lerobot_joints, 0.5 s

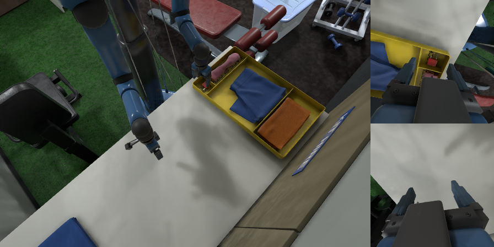R joints 21 -3 112 2 -103 -103, 410 -337 158, 11 0 -99, 98 -14 10, 94. L joints -26 -21 124 -1 -101 -59, 290 119 135, 4 0 -100, -99 -9 -4, 81. Torso joints 812. Base. Camera 783 -437 1206, -31 26 -91, 70 71 -4
{"right_j1.pos": 21.5, "right_j2.pos": -3.1, "right_j3.pos": 112.2, "right_j4.pos": 2.0, "right_j5.pos": -103.3, "right_j6.pos": -102.6, "right_grip.pos": 100, "left_j1.pos": -25.8, "left_j2.pos": -20.8, "left_j3.pos": 123.6, "left_j4.pos": -1.1, "left_j5.pos": -101.0, "left_j6.pos": -59.0, "left_grip.pos": 87, "t1.pos": 812.0, "forward.pos": 0.0, "left.pos": 0.0, "turn_left.pos": 0.0}

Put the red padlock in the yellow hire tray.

{"right_j1.pos": 21.5, "right_j2.pos": -3.2, "right_j3.pos": 112.3, "right_j4.pos": 2.1, "right_j5.pos": -103.3, "right_j6.pos": -102.6, "right_grip.pos": 100, "left_j1.pos": -40.2, "left_j2.pos": -10.5, "left_j3.pos": 122.0, "left_j4.pos": -2.2, "left_j5.pos": -109.1, "left_j6.pos": -41.2, "left_grip.pos": 100, "t1.pos": 812.0, "forward.pos": -0.1, "left.pos": 0.0, "turn_left.pos": 0.0}
